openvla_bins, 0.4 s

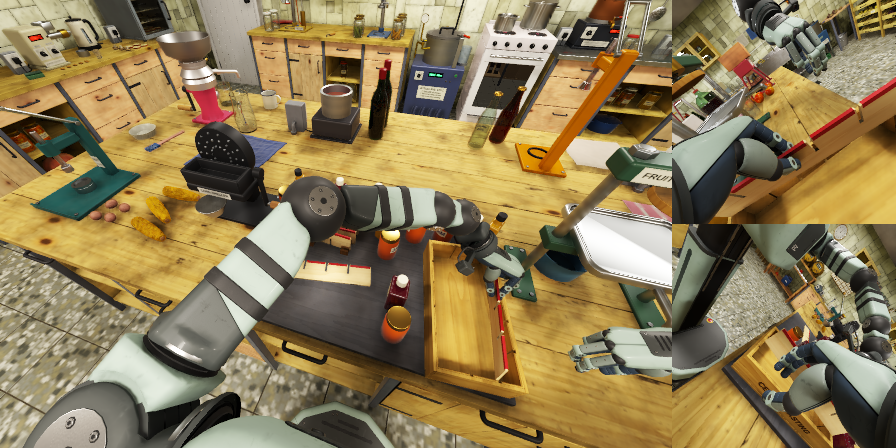R 424 233 406, -10 65 76, -97 -23 7, 28, tips 13 19 104, 20 60 105, 5 60 105, -8 34 56. L 344 147 528, 10 85 52, -97 -3 25, 0, tips 12 -31 105, 20 -42 106, 5 -44 106, -8 -36 49. Base. Head 18 48. Camera 631, 0 -67 -74

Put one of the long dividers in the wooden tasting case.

98 120 129 128 132 133 89 128 128 128 128 128 128 128 128 128 128 128 128 128 128 128 128 128 128 2 128 124 126 127 129 128 128 129 127 128 128 128 128 128 128 128 128
